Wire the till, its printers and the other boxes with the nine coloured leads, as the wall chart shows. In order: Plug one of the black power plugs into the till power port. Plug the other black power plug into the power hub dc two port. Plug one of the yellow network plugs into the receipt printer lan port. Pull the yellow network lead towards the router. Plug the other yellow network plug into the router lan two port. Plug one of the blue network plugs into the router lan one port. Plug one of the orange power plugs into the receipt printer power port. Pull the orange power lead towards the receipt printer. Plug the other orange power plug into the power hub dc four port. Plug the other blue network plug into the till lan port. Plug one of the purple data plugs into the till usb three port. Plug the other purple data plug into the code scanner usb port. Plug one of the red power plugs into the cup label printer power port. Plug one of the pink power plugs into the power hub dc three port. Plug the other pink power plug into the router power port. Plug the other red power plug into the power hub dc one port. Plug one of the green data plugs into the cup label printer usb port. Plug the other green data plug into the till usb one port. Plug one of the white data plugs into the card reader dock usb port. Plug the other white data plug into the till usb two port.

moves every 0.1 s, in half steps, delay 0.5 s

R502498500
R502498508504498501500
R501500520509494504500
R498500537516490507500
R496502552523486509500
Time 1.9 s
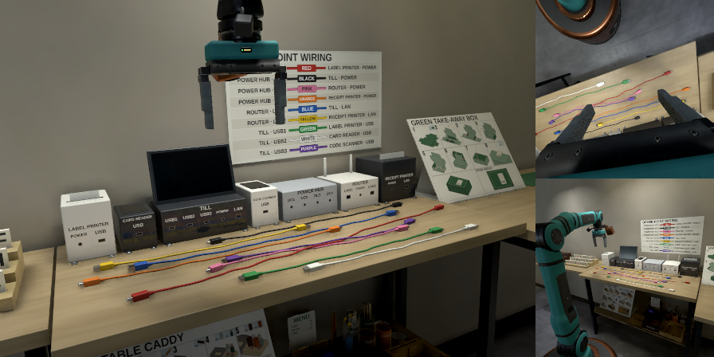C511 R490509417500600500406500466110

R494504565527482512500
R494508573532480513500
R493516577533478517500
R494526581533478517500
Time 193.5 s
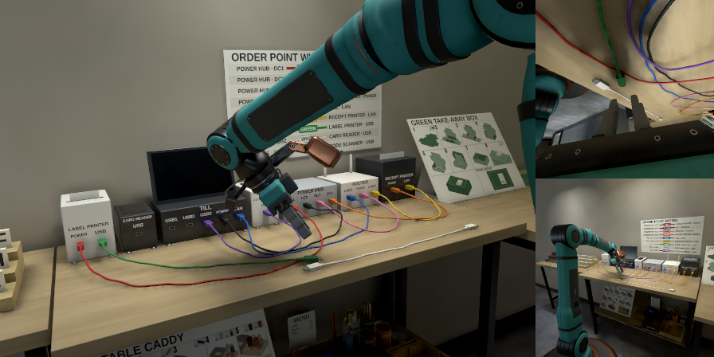C511 R517566446558582502495500600022

R510548498
R506546499500502502500
R504542499
R502534500
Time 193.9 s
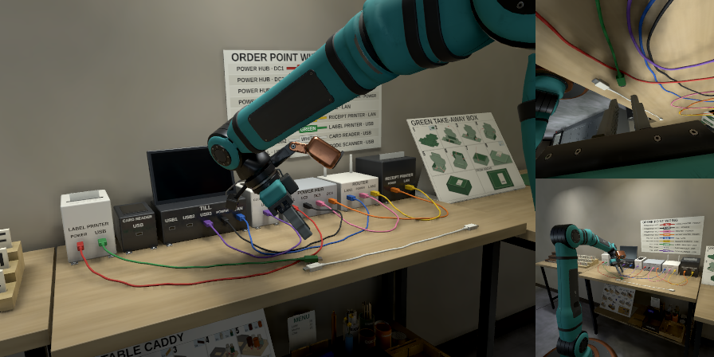C511 R517567446558582502496500600022

R502526500
hold
hold
hold
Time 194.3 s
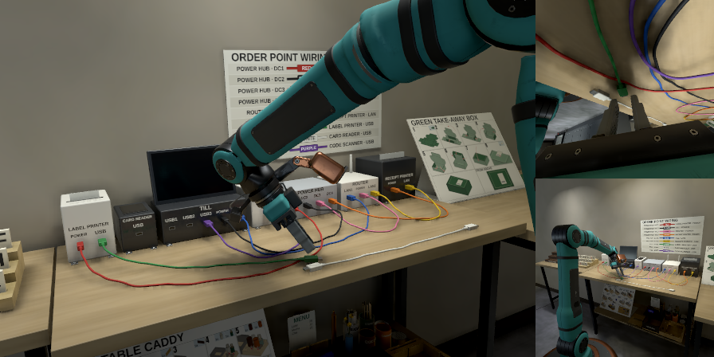C511 R518575446557582502498500600022

R501502498500500500478
hold
hold
hold
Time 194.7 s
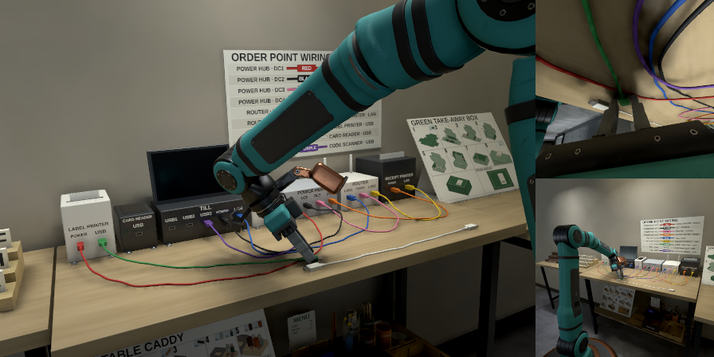C511 R518579446557582502498500600022

hold
hold
R498486499498496500500
R494468499498490500500
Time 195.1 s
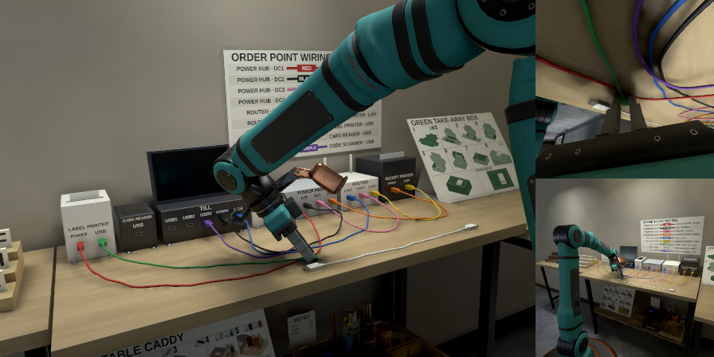C511 R518579446557582502498499600015

R484448504500480500500
R475434506500470500500
R463432510500460500500
R455438510500454500500
R448454514502450500500
R442468515502450500500
R438482516502450500500
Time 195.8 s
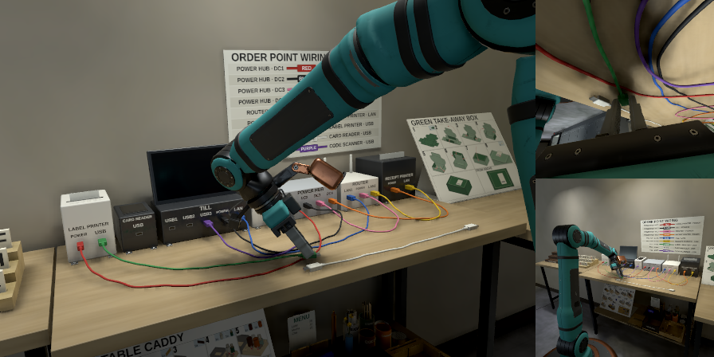C511 R517576446557582504493500600015

R434488517500450502500
R434492515500450502500
R432494516500450502500
R432496516500448500500
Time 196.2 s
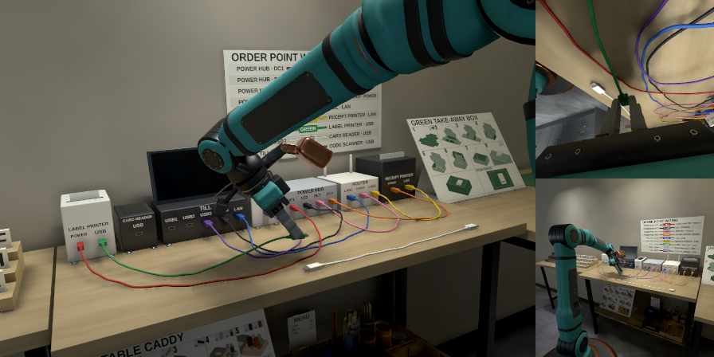C511 R511566448555582517471500596015

R432496518500448500500
R432496518500448502500
R432494518500450502500
R432494516500450502500
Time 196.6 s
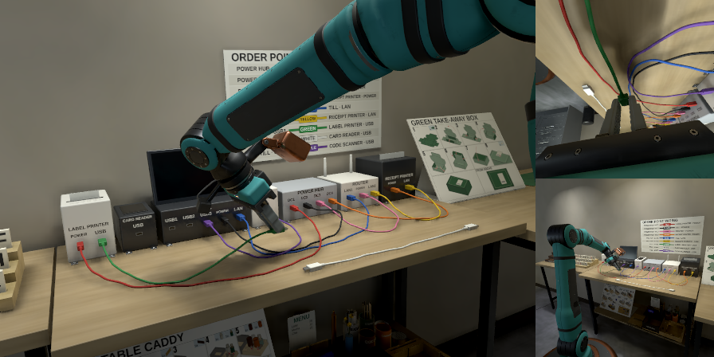C511 R500564451549582531446500584015

R432494516500450502500
R432496516502450501500
R432496516502450501500
R432496516502450501500
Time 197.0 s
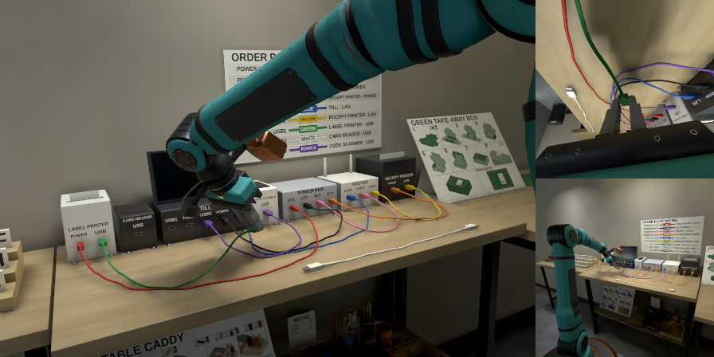C511 R489564454538582543425501566015

R432494516500448500500
R432494516500448500500
R432494516500450500500
R432496518500450502500
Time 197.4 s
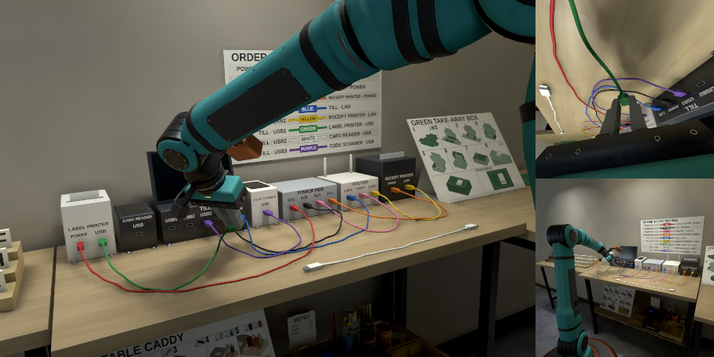C511 R478563456525582552410500543015

R434496517500450502500
R437504521500450502500
R442512526500450502500
R448524531500450502500
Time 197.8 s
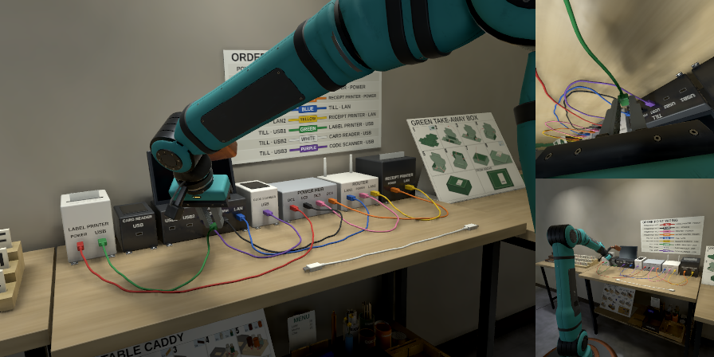C511 R467563459510582557401501516015

R455532535500452502500
R461530536500458502500
R467524534500468502500
R476516530500480502500
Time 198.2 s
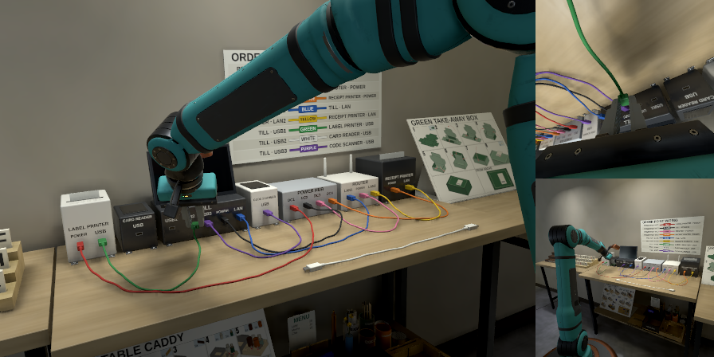C511 R456563462494582557401501489015

R484506520
R494500512500496500500
hold
hold
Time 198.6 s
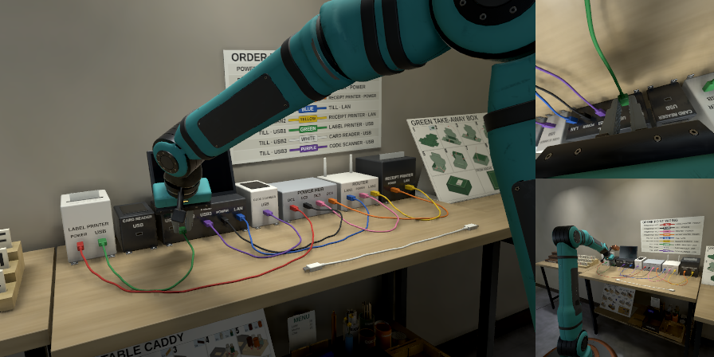C511 R448568467479582554407501463015

hold
hold
R496498509
R490498519498500500500
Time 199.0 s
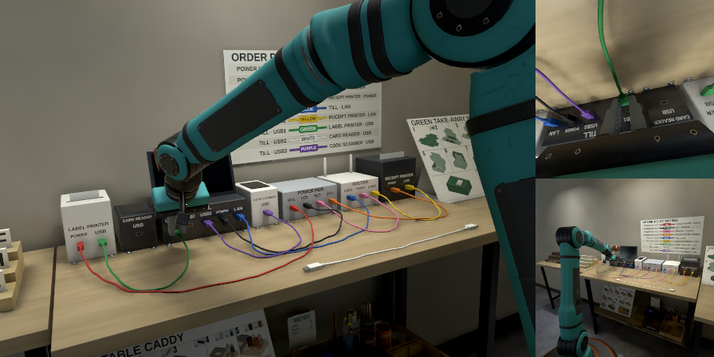C511 R444570471474582552411500455015

R486498528
R484498530
R486496530
R488498527
R489498525
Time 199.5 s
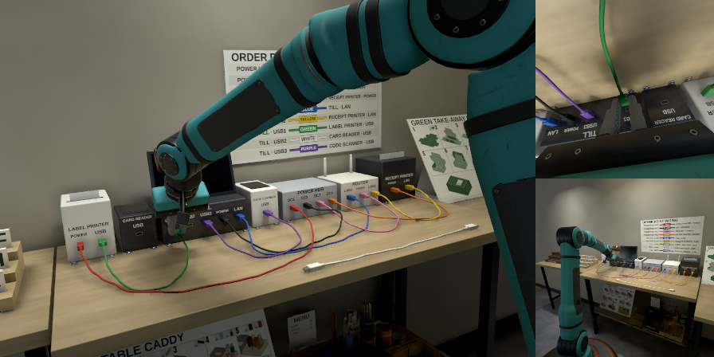C511 R444570472474582552411500455015

R492498520
R492500518
hold
R493500516
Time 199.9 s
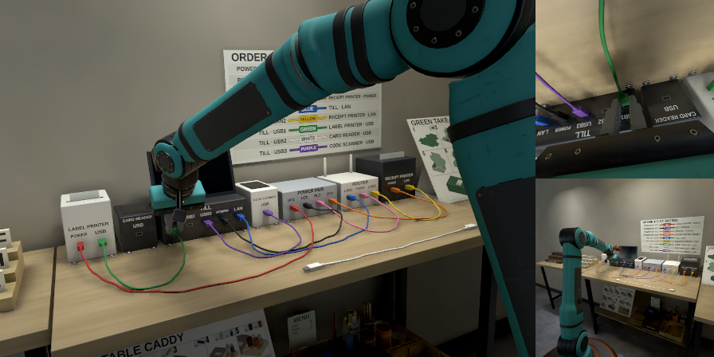C511 R441570476475582551411500455015

hold
hold
hold
R494500512
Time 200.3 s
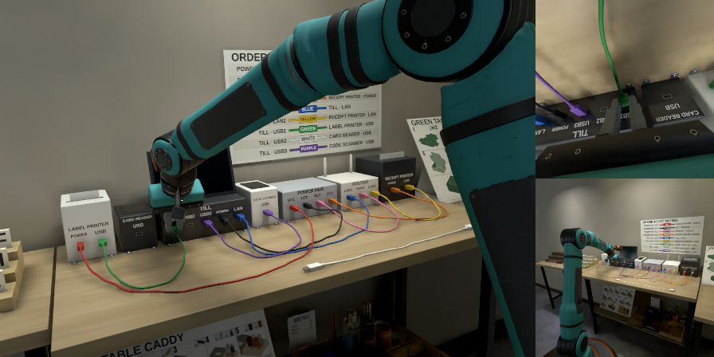C511 R441570477476584549411500455015

R495500513
hold
hold
R496498509
R499498504
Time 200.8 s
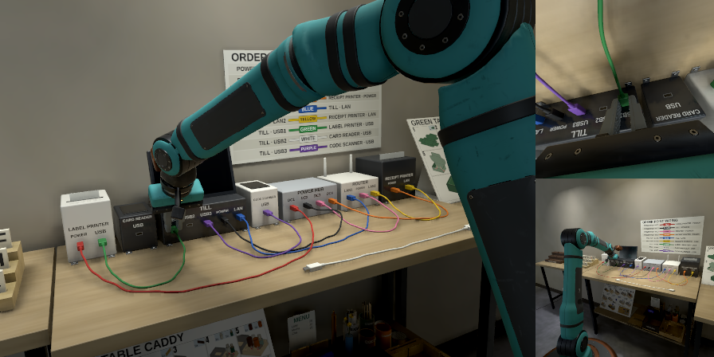C511 R440570478475583550411500455015

R500496500
R503496497
hold
hold
hold
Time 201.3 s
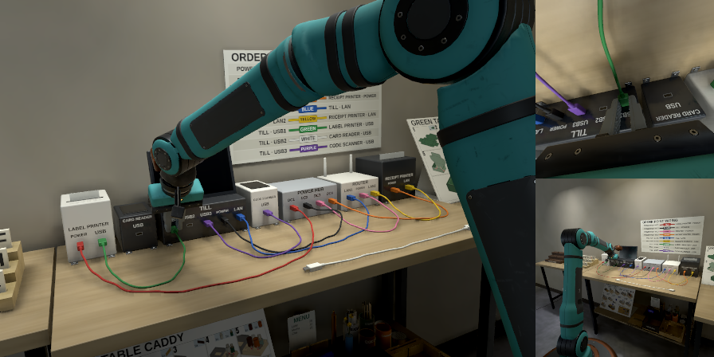C511 R440570478475584549411500455015

R503494497502500500514
hold
hold
R501496498
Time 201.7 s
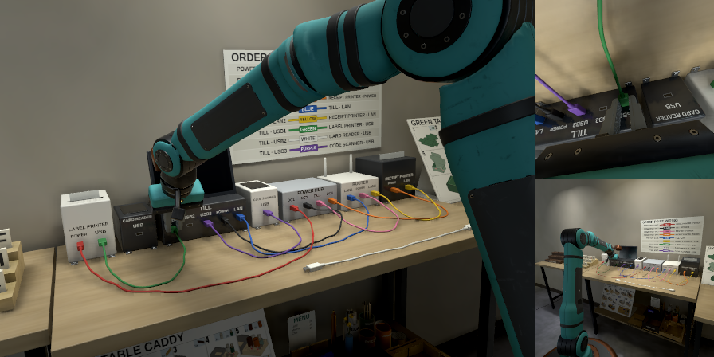C511 R440570478475583550411500455015

R506488492500498502500
R515474478500496502500
R536456459500488502493
R556446440500478500500
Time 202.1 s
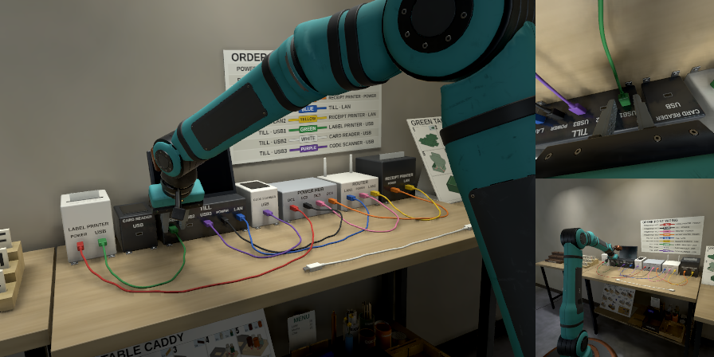C511 R441570478475582551411500455029

R573450432500466500500
R583462434500456500500
R587476441500452500500
R589488451500448502500
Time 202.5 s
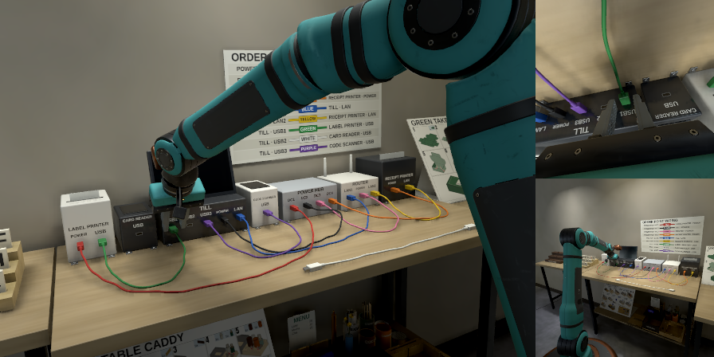C511 R441569477474582551411500454029

R591494457500448500500
R591498459500448500500
R589498459500448500500
R589498459500448500500
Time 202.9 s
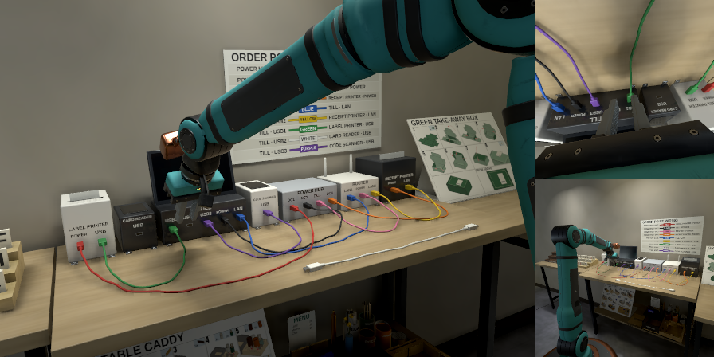C511 R452561467465582545421500439022

R589498459500448500500
R589498459500448500500
R589498459500448500500
R589498459500448500500
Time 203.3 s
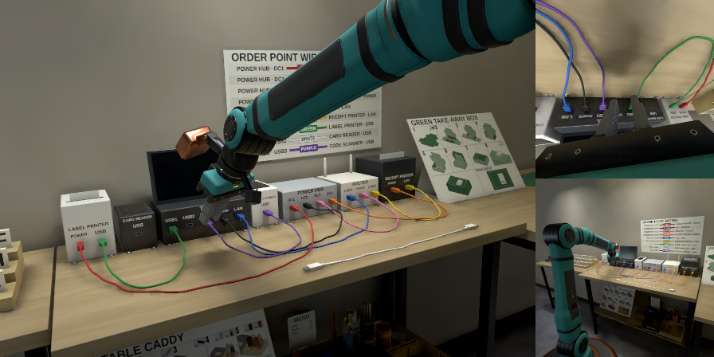C511 R466561460454582534441500419022

R589498459500446500500
R589498459500446500500
R591500459500448498500
R591500460500448498500
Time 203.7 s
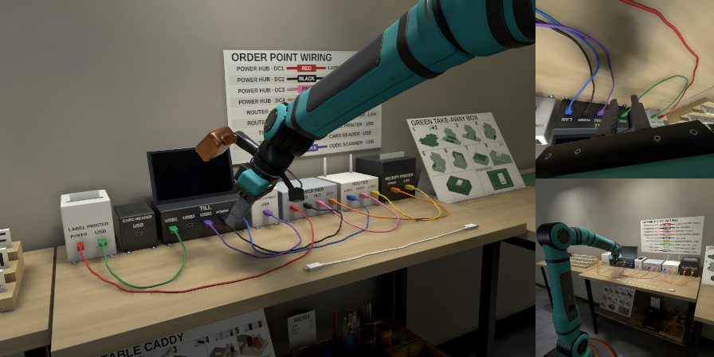C511 R480561454446582520466500406022

R591502460500448498500
R590504461498448499500
R586512462498450499500
R580522463498454499500
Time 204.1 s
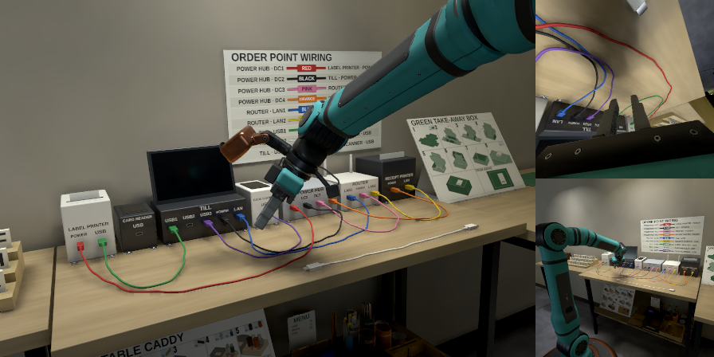C511 R494561447442581504494501400022

R567528468500460498500
R550528476500470498500
R531522485500480498500
hold
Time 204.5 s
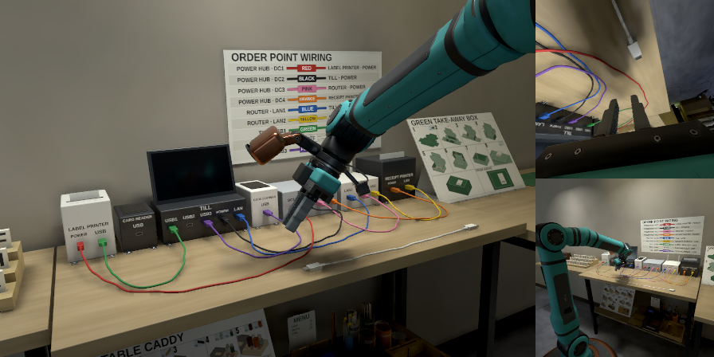C511 R508561442443581488522501402022

hold
R503500497500498498500
hold
hold
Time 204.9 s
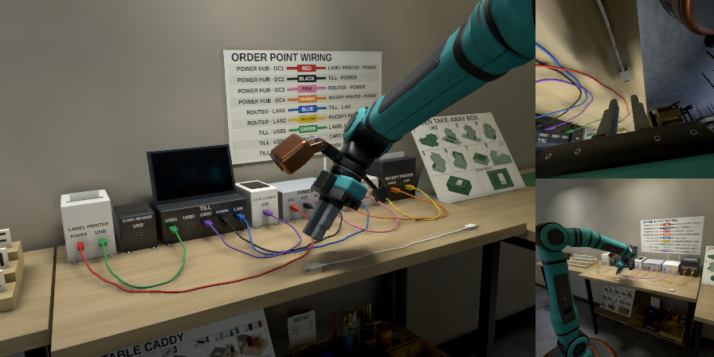C511 R518565437447581477541501409022

R500514498
R497530497
R495546495
R494550493
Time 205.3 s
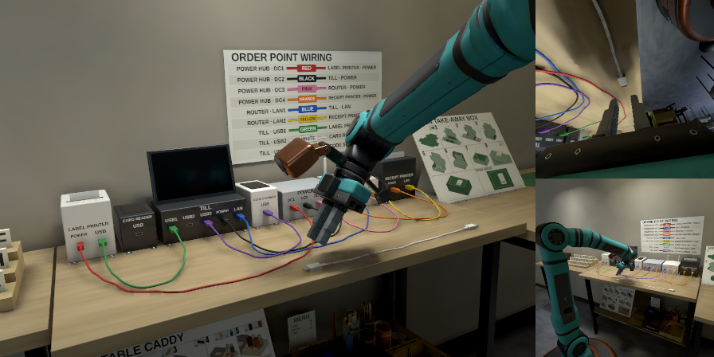C511 R520567437448582475544500410022

R497546495
R499540496
R501530498
R500522498
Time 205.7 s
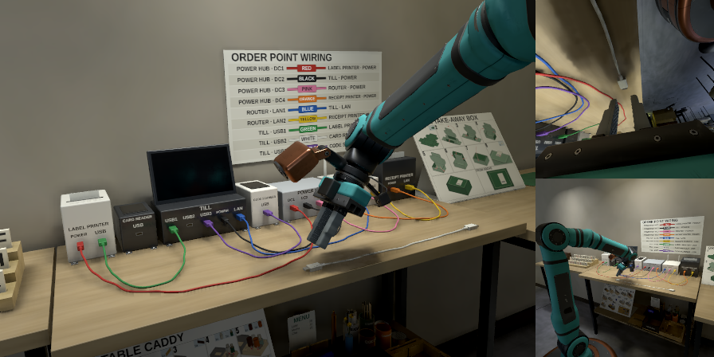C511 R520569437448582475544500410022

hold
hold
hold
R501498498500500500478
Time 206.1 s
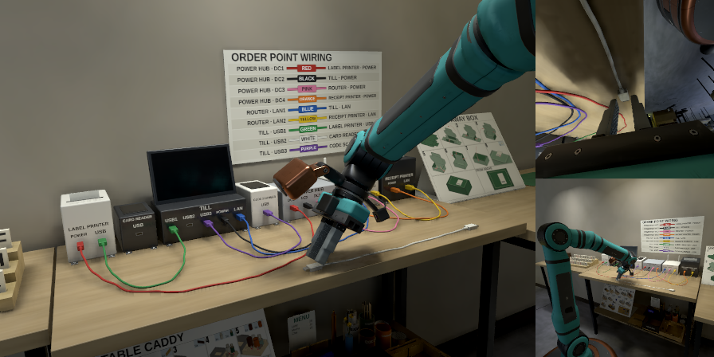C511 R519577436449582474544500410022

hold
hold
hold
hold
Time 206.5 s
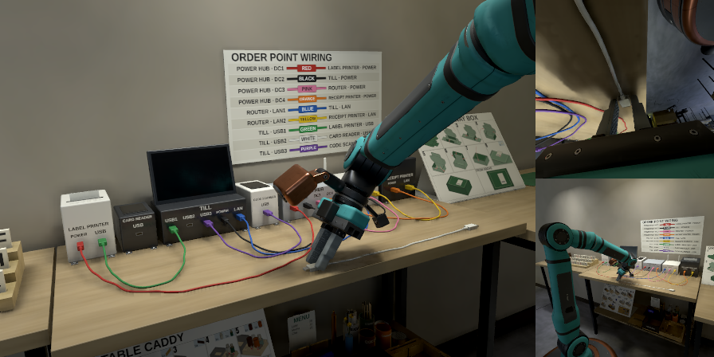C511 R519579436448582475544500410022

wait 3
R500498498
hold
hold
R494482499500504500500
R488464501500510500500
R476440503500520500500
R463428507500530500500
R445428511502538500500
R427438515502544500500
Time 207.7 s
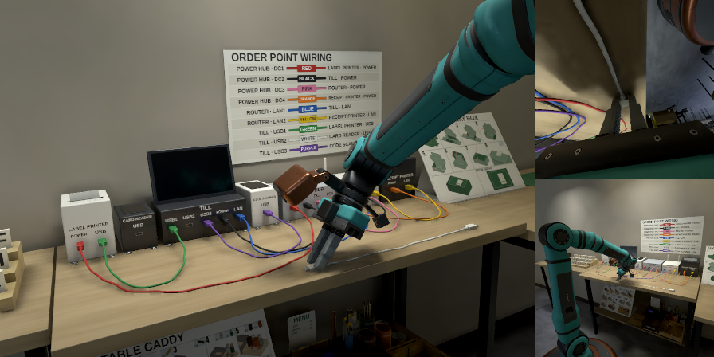C511 R519579436449582475544500410015

R410458519502548501500
R398472521500550502500
R388486522500550502500
R384492523500550502500
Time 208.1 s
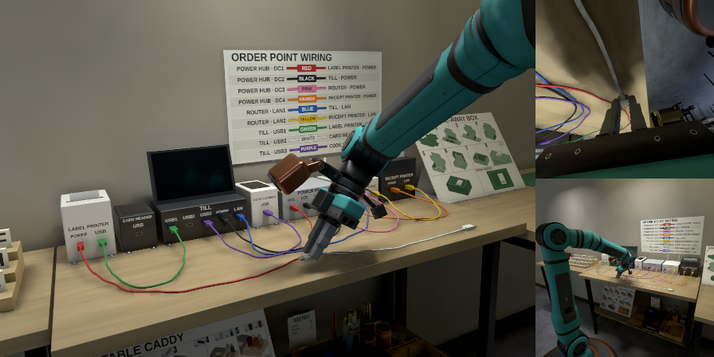C511 R516573436447582479537500407015

R382494523502550501500
R382494523502550501500
R383494525502550501500
R383496525502550501500
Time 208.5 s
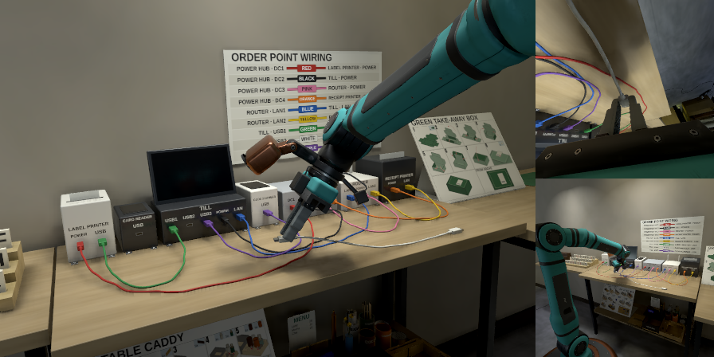C511 R503565439444582493513500401015

R383496525502550501500
R384494523502550501500
R384494523502550501500
R384494523502550501500
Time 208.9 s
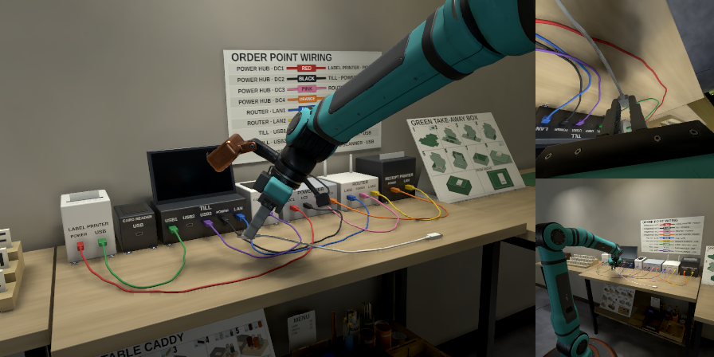C511 R485564443444583508485500401015

R382494523502550501500
R385494525500550502500
R389500526501550504500
R398508530500550502500
